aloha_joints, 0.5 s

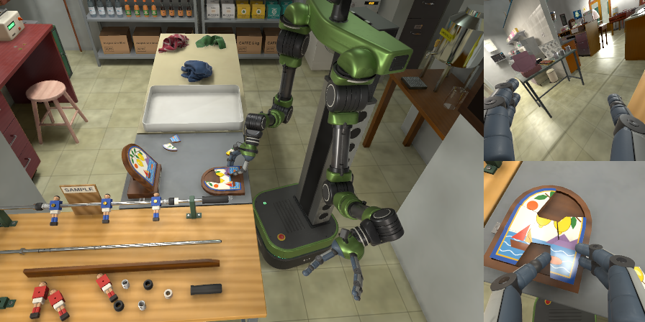R joints -42 -4 125 12 -77 113, 442 58 44, 57 -4 -82, 11 -99 12, 37, tips 0 -28 145, 12 24 146, -12 28 146. L joints 78 20 110 66 -99 27, 387 738 258, 79 58 -18, 47 -77 -42, 126, tips 0 75 145, 12 -74 147, -12 -74 147. Torso joints 552. Base. Camera 769 1011 1082, -26 -67 -70, -95 32 4
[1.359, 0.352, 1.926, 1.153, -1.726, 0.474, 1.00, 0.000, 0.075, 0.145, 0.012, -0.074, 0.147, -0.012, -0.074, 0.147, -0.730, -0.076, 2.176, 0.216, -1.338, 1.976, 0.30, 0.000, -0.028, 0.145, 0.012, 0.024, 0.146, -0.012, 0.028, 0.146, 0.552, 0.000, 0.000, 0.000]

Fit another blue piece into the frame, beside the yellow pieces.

[1.359, 0.352, 1.926, 1.153, -1.726, 0.474, 1.00, 0.000, 0.075, 0.145, 0.012, -0.074, 0.147, -0.012, -0.074, 0.147, -0.725, -0.084, 2.161, 0.224, -1.318, 1.964, 0.18, 0.000, -0.025, 0.145, 0.012, 0.023, 0.146, -0.012, 0.023, 0.145, 0.552, 0.000, 0.000, 0.000]
